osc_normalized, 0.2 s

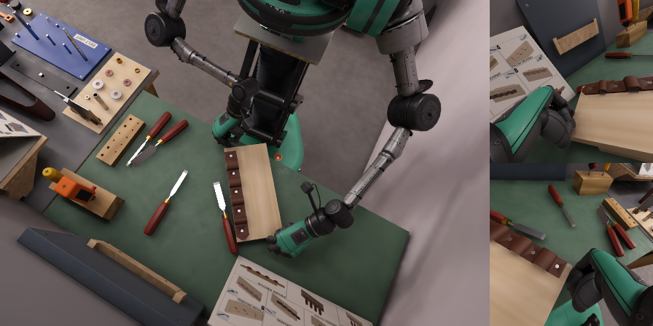R 349 -6 850, 8 37 -93, 61 -76 -25, 0, tips 21 44 80, 17 49 124, 6 43 74, -10 40 66, -22 39 60. L 565 229 855, 13 -36 -92, -88 39 -27, 0, tips 21 -44 81, 16 -53 126, 6 -45 75, -10 -40 66, -22 -39 60. Base. Camera 678 161 1732, -31 -11 -94, -43 90 4

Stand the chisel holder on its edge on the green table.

[0.101, -0.058, 0.002, -0.013, -0.027, 0.165, 1.00, 0.000, 0.000, 0.000, 0.000, 0.000, 0.000, 0.000, 0.000, 0.000, 0.000, 0.000, 0.000, 0.000, 0.000, 0.000, -0.053, 0.061, 0.002, -0.009, -0.008, 0.162, 1.00, 0.000, 0.000, 0.000, 0.000, 0.000, 0.000, 0.000, 0.000, 0.000, 0.000, 0.000, 0.000, 0.000, 0.000, 0.000, 0.000, 0.000, 0.000]
